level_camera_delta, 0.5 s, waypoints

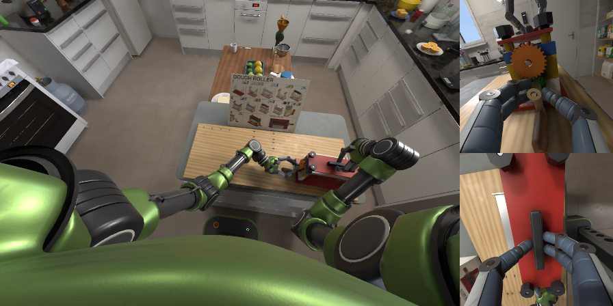R 482 615 273, 0 100 0, -19 0 -98, 15, tips 0 -14 145, 12 19 147, -12 18 147. L 325 721 297, 99 8 -11, -12 31 -94, 14, tips 0 16 143, 12 -16 146, -12 -15 147. Base. Head 8 62. Camera 1696, 0 88 47, 100 0 0

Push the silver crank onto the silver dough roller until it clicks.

R500455500500499500516t500490501i500505500m500505500 L440493506500500500515t500508501i500492500m500492500 B500500500 E501500
